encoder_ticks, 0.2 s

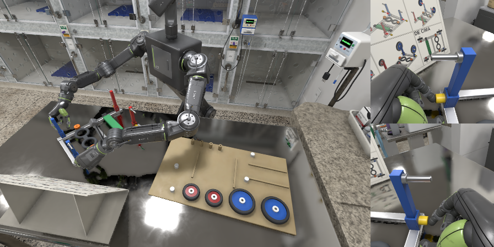R joints 50 33 -44 76 60 -46 47, 657 -141 37, 12 67 -73, 99 -15 2, 13, tips 15 27 124, 15 67 126, 6 44 74, -10 40 66, -21 39 60. L joints 64 36 -69 74 68 -37 58, 663 116 36, 9 -66 -75, -99 -15 2, 13, tips 15 -27 124, 15 -67 126, 7 -43 74, -10 -40 66, -21 -39 59. Torso joints 436. Base. Camera 698 782 725, -51 -51 -69, -71 70 1
2618,2422,1552,2918,2729,1528,2587,13,15,27,124,15,67,126,6,44,74,-10,40,66,-21,39,60,2780,2454,1267,2885,2820,1632,2706,13,15,-27,124,15,-67,126,7,-43,74,-10,-40,66,-21,-39,59,436,0,0,2048

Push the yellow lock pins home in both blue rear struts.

2620,2411,1548,2911,2737,1531,2578,13,14,27,125,17,65,126,7,44,74,-10,40,66,-22,39,60,2781,2443,1266,2881,2824,1635,2702,12,15,-28,124,16,-65,125,6,-43,74,-10,-40,66,-21,-40,59,436,0,0,2048
